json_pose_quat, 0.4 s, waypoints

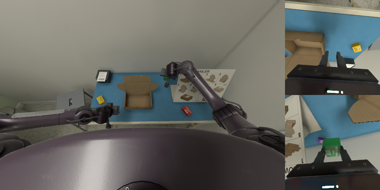R 613 -203 210, 52 -12 -85, 23 97 0, 46. L 376 198 154, 53 -1 -85, 2 100 -1, 26. Base. Camera 126 3 797, 47 -1 -88, -2 -100 0
{"right": {"position": [0.613, -0.203, 0.210], "rotation": [0.275, 0.113, 0.954, -0.032], "gripper": 0.046}, "left": {"position": [0.376, 0.198, 0.154], "rotation": [0.276, 0.007, 0.961, -0.005], "gripper": 0.026}, "base": [0.000, 0.000, 0.000]}

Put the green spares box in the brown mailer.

{"right": {"position": [0.610, -0.206, 0.211], "rotation": [0.277, 0.114, 0.954, -0.029], "gripper": 0.036}, "left": {"position": [0.373, 0.196, 0.155], "rotation": [0.278, 0.007, 0.960, -0.003]}, "base": [-0.041, -0.020, -0.005]}
